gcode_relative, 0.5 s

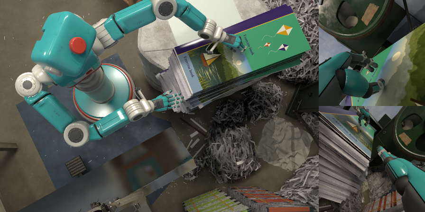R 355 190 774, -3 35 -94, 44 85 30, 20, tips 37 68 49, 18 95 64, 3 102 67, -11 97 63, -26 80 57. L 376 540 769, 47 30 -83, -70 -45 -56, 20, tips 10 -18 81, 15 -48 83, 4 -48 82, -7 -26 43, -14 -26 39. Camera 489 52 1814, -12 10 -99, 61 79 0

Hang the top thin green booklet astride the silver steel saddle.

T1 G91 G1 X0.4 Y0.4 Z-0.4 A0.0 B0.0 C0.0 S19.7
T2 G91 G1 X-8.0 Y-17.8 Z1.6 A0.0 B0.0 C0.0 S36.5
T2 M100 (thumb) 1.0 4.5 -0.3
